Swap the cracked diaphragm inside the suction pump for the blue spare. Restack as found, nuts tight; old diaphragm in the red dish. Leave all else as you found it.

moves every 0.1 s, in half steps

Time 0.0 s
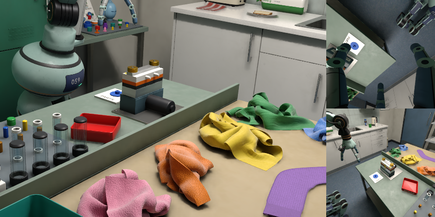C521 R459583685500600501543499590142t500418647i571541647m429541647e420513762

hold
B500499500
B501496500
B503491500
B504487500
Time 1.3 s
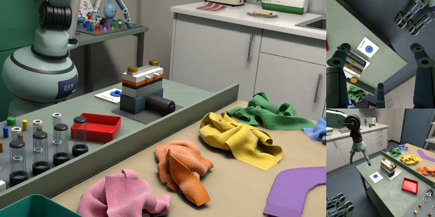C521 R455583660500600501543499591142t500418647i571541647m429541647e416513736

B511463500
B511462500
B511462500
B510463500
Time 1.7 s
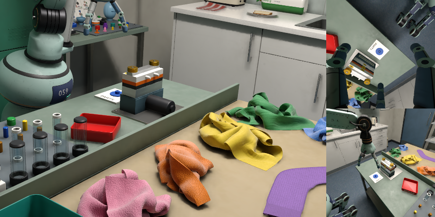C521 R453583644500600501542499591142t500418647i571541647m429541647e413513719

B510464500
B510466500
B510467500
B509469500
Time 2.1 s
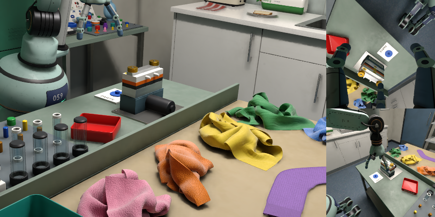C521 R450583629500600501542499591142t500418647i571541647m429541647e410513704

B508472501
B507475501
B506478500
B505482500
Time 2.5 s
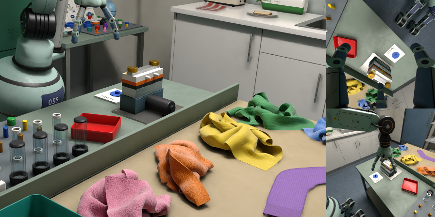C521 R448583615500600501542499591142t500418647i571541647m429541647e409513692

B504486500
B503490500
B502494500
hold
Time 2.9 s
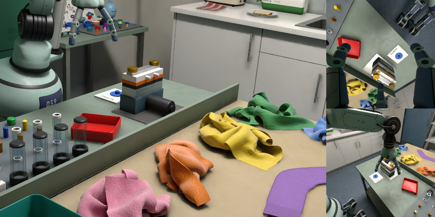C521 R447583610500600501542499591142t500418647i571541647m429541647e408513687

hold
R511498507498530501500t500503500i497498500m503498500
R525498510498564501500t500512500i490494500m510494500
R535500513499588498500i490494500m510494500
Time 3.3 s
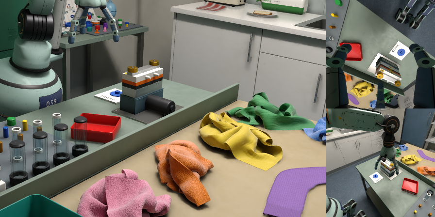C521 R449583611500600500556500583142t500420647i569540647m431540647e408513688

R540504515499604498500t500510499i491495499m509495499
R542508516500610500500t500507499i491495499m509495499
R545510517502612499500t500506500i490495500m510495500
R543510518501610497500t500506500i489494500m511494500
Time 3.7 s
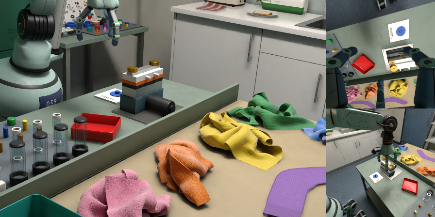C521 R459584615499600500600501509112t500434646i555532646m445531646e411514687

R543510518499612498500t500506500i489494500m511494500
R542512516499612498500t500507500i490494500m510494500
R545514517499614498500t500508500i490494500m510494500
R543512518499614498500t500508500i490494500m510494500
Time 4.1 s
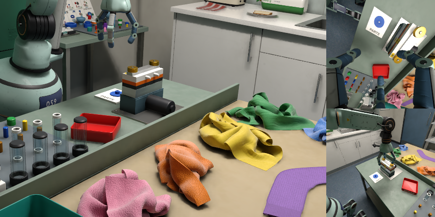C521 R467587618499600500580500440091t500441646i544526647m456525647e414515686

R542512516499614498500t500509500i490494500m510494500
R542512516501614497500t500509500i490494500m510494500
R544514515501612497500t500511500i490494500m510494500
R542514516499612498500t500512500i496497500m504497500
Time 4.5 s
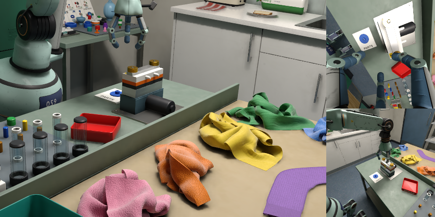C521 R478590623499600500497500400063t500454646i531518647m469518647e418518685

R543514518499612498500t500512500i496497500m504498500
R543514518499614498500t500512500i497498500m503499500
R542514516499612498500t500504499i492496498m508496498
R542516516501612497500t500516494i476487489m524486489
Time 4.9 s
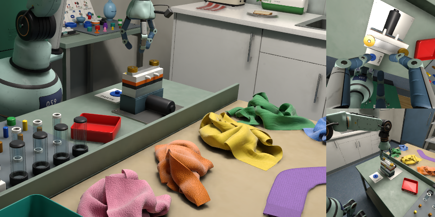C521 R486592626499600500430499429048t500467646i527515647m473516647e423520684

R540516515501606497500t500506499i493496498m507496498
R533514513499590498500t500519494i482489491m518489491
R523510510499566498500t500494504i513508506m487508506
R511504507500536500500t500493503
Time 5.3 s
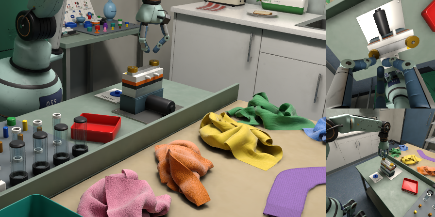C521 R495596629500600500400500498013t500481643i510506640m489506640e427523683

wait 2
R500500500
hold
Ri501500500m499500500
hold
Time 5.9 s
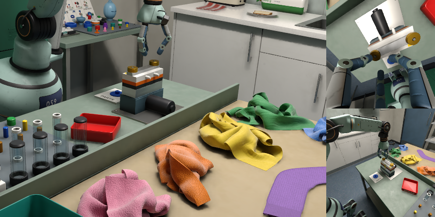C521 R495596630500600500400500503044t500470647i526515647m474515647e427523683

hold
R515518505
R527534509
R522534507
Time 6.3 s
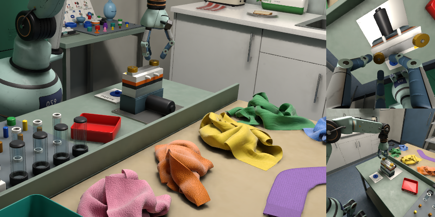C521 R499601631499600500400499503044t500470647i526515647m474515647e429524683

R509526501
R500514500
hold
hold
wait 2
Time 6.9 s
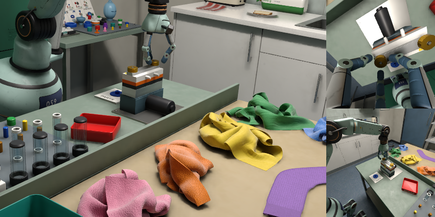C521 R499603631500600500400500503044t500470647i526515647m474515647e430525682

R500502500
R500506500499500498500
R500508500
R500508500
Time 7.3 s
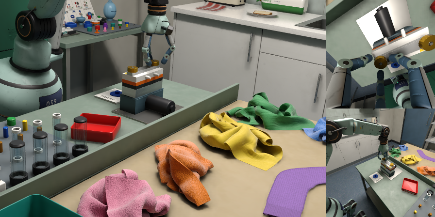C521 R499604631500600500400500503044t500470647i526515647m474515647e430525682

R500510500
R500510500
R500500500
hold
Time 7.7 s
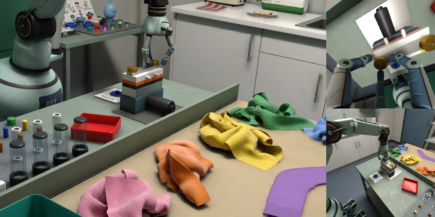C521 R499605631500600499400500503044t500470647i526515647m474515647e430525682

hold
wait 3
R500498500t500507500i494497500m507496500
R500496500t500512500i490494500m511494500
Rt500512500i489494500m511494500
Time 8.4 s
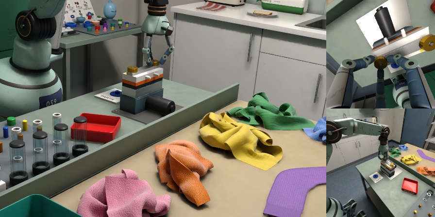C521 R499604631500600500400500503030t500478647i520512647m480512647e430525682

R500500500500502500500t500503499i495497498m505497498
Rt500508495i489494494m512493493
R499502498500492500500t500516491i480489487m520488486
R500500500500452500500t500520490i476487485m524486484
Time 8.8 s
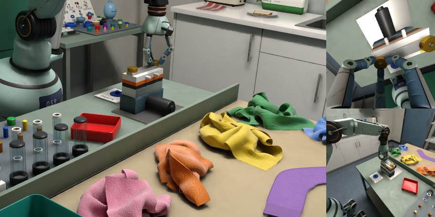C521 R499605631500600500400500497026t500479646i518511646m482510646e430525682

R500498500500412500500t500518491m523486485
R500498500501394502500i479486487
R500498500499392503500m524488486
R500498500498390501500
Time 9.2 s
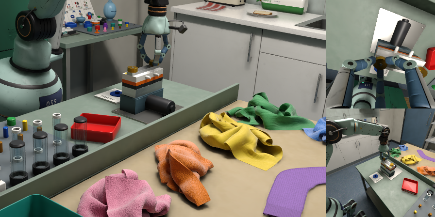C521 R499605631500600500432500427025t500480645i517511645m482510646e430525682

R500498500500396500500
R500498500500436500500
hold
hold
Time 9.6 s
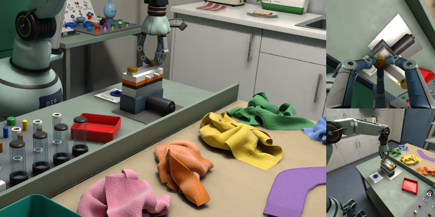C521 R499605631500600500465500406025t500480645i517511645m482510646e430525682

R500498500500500500500
hold
Rt500514494i484489491m518491490
Rt500505498i494496497m507497497
Rt500499500i501500500m499500500
Rt500497500i503501500m498501500
R501498497t500495500i504502500m496502500
R513498489t500492500i507503500m494504500
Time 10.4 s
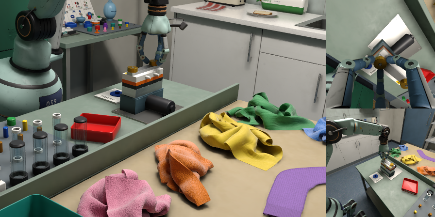C521 R499604630500600500465500406033t500475646i521512646m478511646e430525682

R520496480m494504500
R510498470t500496501i504502501
R494500468m499502500
R484500487m500501500
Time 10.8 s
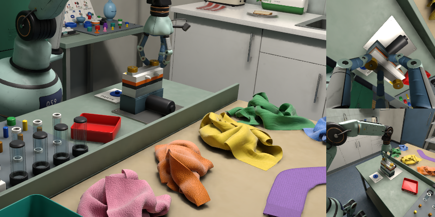C521 R501604625501600500465500406047t500466648i526515647m473515646e433529678

R481500507
R475502514t500505499
R469502509t500507498
R467502502t500508498
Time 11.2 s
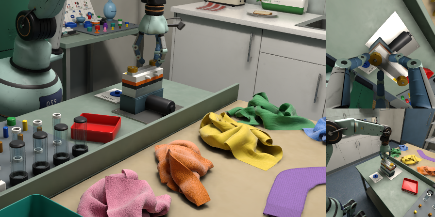C521 R496604627501600500465500406049t500464648i526515647m473515646e430525681

R470500494t500510497
R476500488t500511497
R483500483t500512497
R492500478t500512497
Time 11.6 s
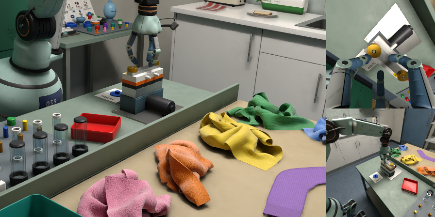C521 R491604625500600500465500406045t500469647i526515647m473515646e427524681

R501500474t500510497
R510500475t500507498
R518500480t500503499
R524500484t500500501
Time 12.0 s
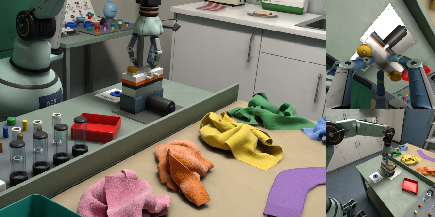C521 R494604620500600500465500406040t500477644i526515647m473515646e429526678

R526500490t500497501
R526500496t500494502
R525500503t500493502
R523500510t500491502
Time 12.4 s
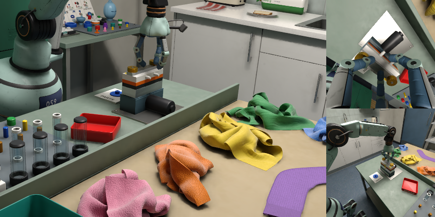C521 R499604620500600500465500406040t500477645i526515647m473515646e433530676

R519500516t500490502
R508500521t500489502
R498500524t500490502
R490500525t500491502
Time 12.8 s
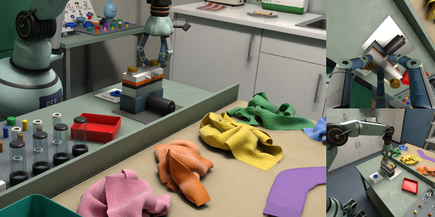C521 R501603624501600500465500407046t500468646i526515647m473515646e433530677

R479502525t500493502
R473502519
R470500511t500502501
R471500502t500505500
